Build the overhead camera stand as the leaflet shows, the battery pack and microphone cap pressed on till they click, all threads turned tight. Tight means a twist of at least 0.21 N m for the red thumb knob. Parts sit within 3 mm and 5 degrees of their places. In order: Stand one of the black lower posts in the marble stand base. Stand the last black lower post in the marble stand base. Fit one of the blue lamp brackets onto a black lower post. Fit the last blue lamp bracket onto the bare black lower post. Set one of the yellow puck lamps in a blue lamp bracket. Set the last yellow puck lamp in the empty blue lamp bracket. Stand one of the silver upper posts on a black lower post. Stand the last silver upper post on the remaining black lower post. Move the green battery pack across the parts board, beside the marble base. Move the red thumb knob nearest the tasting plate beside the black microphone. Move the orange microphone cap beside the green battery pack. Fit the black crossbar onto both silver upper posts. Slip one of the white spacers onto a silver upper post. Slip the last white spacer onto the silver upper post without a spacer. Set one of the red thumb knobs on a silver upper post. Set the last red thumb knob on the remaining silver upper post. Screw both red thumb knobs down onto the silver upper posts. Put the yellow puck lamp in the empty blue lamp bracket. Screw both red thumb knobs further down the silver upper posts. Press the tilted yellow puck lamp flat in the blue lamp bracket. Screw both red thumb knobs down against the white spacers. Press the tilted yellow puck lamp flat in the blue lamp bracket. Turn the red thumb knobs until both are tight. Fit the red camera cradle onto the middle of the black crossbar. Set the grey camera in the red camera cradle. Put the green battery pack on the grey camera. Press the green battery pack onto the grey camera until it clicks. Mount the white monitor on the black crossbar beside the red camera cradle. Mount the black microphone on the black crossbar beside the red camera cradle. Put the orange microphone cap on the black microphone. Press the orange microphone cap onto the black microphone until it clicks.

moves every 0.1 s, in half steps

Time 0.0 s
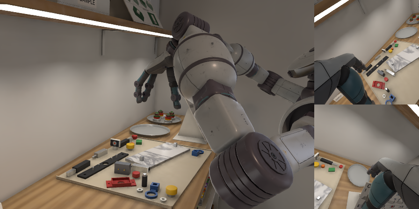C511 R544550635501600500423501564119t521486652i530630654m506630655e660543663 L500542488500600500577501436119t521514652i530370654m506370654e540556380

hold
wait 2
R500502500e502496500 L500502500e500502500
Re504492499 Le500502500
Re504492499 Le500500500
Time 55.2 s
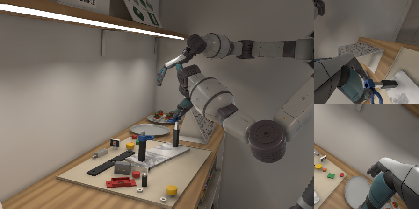C511 R521550654501600500405501532119t521486652i530630654m506630655e637498719 L527580604454585524445494417013t521466653i523422654m509444578e592574487

L500512500
L500514500
L500512500
L500508500
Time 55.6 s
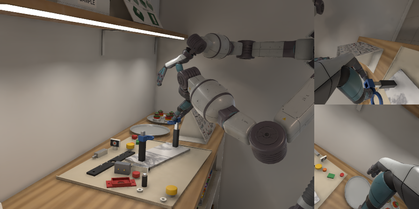C511 R521550653501600500405501532119t521486652i530630654m506630655e637498719 L527583604454585524445494417013t521466653i523422654m509444578e593575487

hold
hold
hold
L500510500
L500522500e510512502
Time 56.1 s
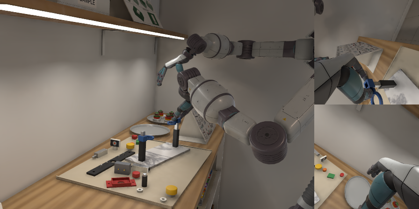C511 R521550653501600500405501532119t521486652i530630654m506630655e637498719 L527584604453585524445494417013t521466653i523422654m509444578e593575487

L500530500e514514503
L500530500
L500524500
L500526498
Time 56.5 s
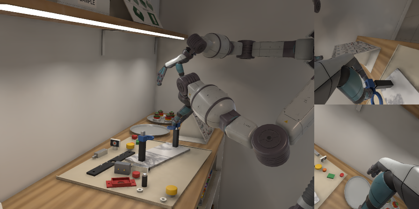C511 R521550654501600500405501532119t521486652i530630654m506630655e637498719 L527590604453585524445494417013t521466653i523422654m509444578e596577487

L500516500
hold
hold
hold
L500502500t500493498i501506498
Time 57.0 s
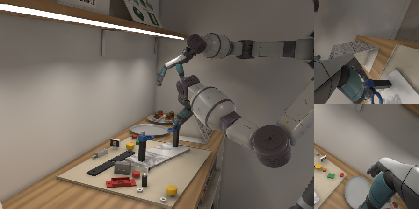C511 R521550654501600500405501532119t521486652i530630654m506630655e637498719 L527592604453585524445494417013t521466653i523422654m509444578e596578487

L498504500t500498500i500502500
Lt500501500i500499500
hold
Lt500501500
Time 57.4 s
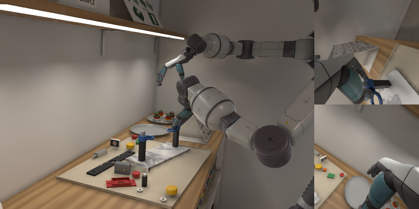C511 R521550653501600500405501532119t521486652i530630654m506630655e637498719 L527592604453585524445494417015t521467653i523420654m509444578e596578487

Lt500501500i500499500
L493492505498496498500t500503500i499497500
L484486509499490496500t501505500i499494500m500501504
L466490518499482494500t500503500m500502508
